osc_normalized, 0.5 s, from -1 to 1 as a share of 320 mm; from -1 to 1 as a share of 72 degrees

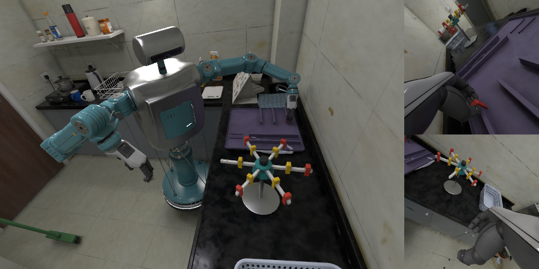R 489 -309 312, -24 -9 -97, 84 47 -26, 52, tips 15 14 124, 21 80 125, 4 80 125. L 425 595 54, 2 -1 -100, -70 72 -2, 11, tips 15 -35 124, 24 -61 125, 6 -60 125. Base. Camera 978 -307 766, -69 36 -62, 55 82 -14

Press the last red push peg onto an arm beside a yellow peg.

[0.000, 0.000, 0.000, 0.000, 0.000, 0.000, -0.08, 0.000, 0.000, 0.000, 0.000, 0.000, 0.000, 0.000, 0.000, 0.000, -0.001, 0.000, 0.091, 0.000, 0.000, 0.000, 1.00, 0.000, 0.000, 0.000, 0.001, 0.004, 0.002, -0.002, 0.006, -0.002, 0.000, 0.000, 0.000]
